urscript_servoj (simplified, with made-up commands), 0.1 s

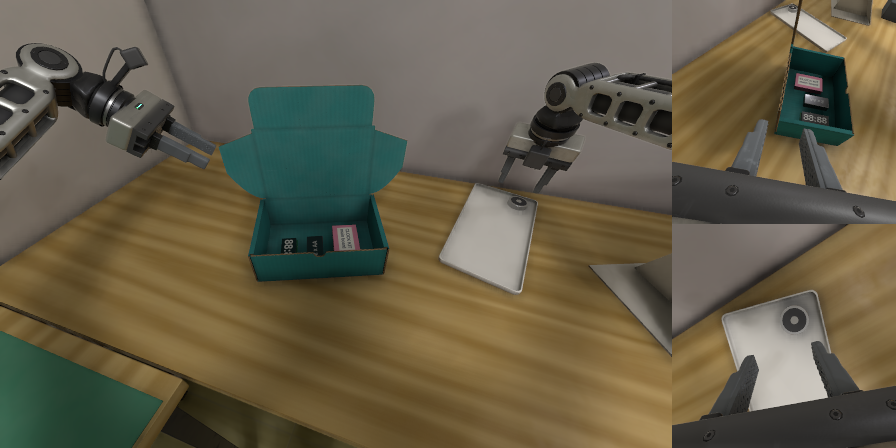R joints 94 48 -100 56 85 -76 49, 591 -445 906, 19 -16 -97, -64 -77 0, 59. L joints 75 38 -51 56 113 -91 -73, 572 198 1007, 3 -79 -62, -100 0 -4, 36. Torso joints 362. Base. Head -4 43. Camera 123 -6 1241, 73 -5 -68, -7 -100 0
right: servoj([1.6393, 0.8372, -1.7390, 0.9751, 1.4876, -1.3307, 0.8510])
right: rq_move(118)
left: servoj([1.3044, 0.6647, -0.8959, 0.9831, 1.9766, -1.5862, -1.2668])
left: rq_move(171)
set_torso([0.362])
set_base([0.000, 0.000, 0.0000])
set_head([-0.0681, 0.7492])

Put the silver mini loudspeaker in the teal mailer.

right: servoj([1.5744, 0.7566, -1.7199, 0.7407, 1.4956, -1.2846, 0.7839])
left: servoj([1.3047, 0.6643, -0.8958, 0.9818, 1.9771, -1.5871, -1.2676])
set_base([0.000, 0.000, -0.0001])
